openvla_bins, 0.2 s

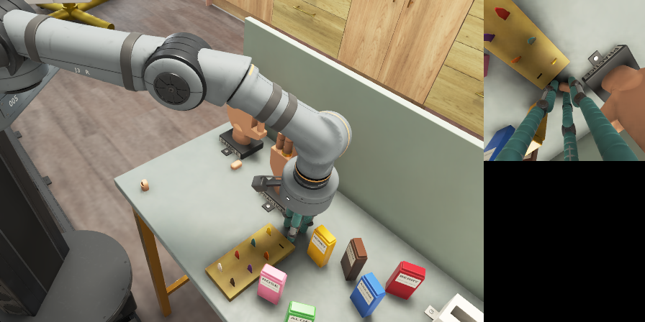R 115 148 797, -4 63 78, -62 -63 48, 27. Base. Camera 682, 4 -70 -71

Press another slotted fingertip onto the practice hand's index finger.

128 128 128 129 129 127 29 128 128 128
